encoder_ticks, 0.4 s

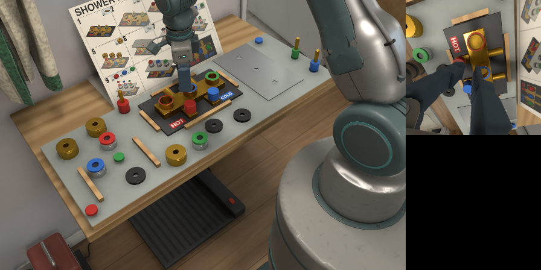R joints -6 35 108 -1 37 127, 552 55 115, 0 -1 -100, 87 -49 0, 19. Torso joints 185. Camera -152 469 773, 57 -38 -73, -58 -81 -4
1975,2446,3276,2035,2472,3488,19,185

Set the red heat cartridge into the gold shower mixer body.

1889,2506,3133,2041,2551,3001,19,185
